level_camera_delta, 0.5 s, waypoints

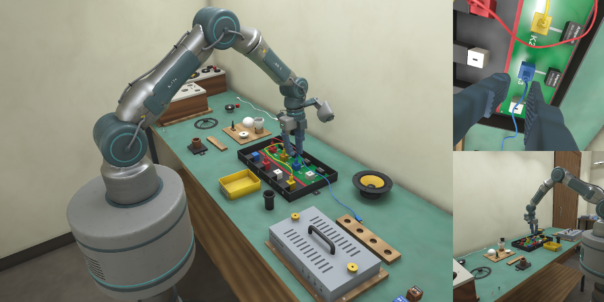R 207 690 1113, 6 99 -9, 89 -1 46, 25. Base. Camera 784, -5 51 86, 100 10 0

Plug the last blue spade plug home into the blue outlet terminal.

R523472450486462502503 B500500500
